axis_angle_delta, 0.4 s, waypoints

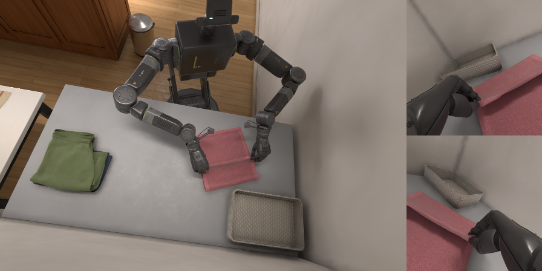R 640 -128 64, 23 24 -94, 97 5 25, 0, tips 15 41 123, 22 52 126, 2 49 124, -13 47 122, -27 49 109. L 645 131 64, 24 -22 -95, -97 4 -25, 0, tips 15 -41 124, 22 -51 126, 3 -51 126, -12 -47 122, -28 -49 109. Base. Camera 813 -310 1039, -33 20 -92, 25 96 12

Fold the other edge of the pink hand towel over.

right position: -1.9 0.0 -3.1; rotation: -0.72 -0.64 0.25 3.3; thumb: 0.6 3.6 -2.2; index: -0.4 -2.6 -1.3; middle: 0.2 -0.8 -0.5; little: -0.1 0.0 0.0
left position: -1.9 -0.1 -3.1; rotation: 0.53 -0.80 -0.27 2.9; thumb: 0.6 -3.9 -2.3; index: -0.4 2.5 -1.3; middle: 0.2 1.2 -0.6; little: 0.0 0.0 0.0
base: 0.0 0.0 0.0
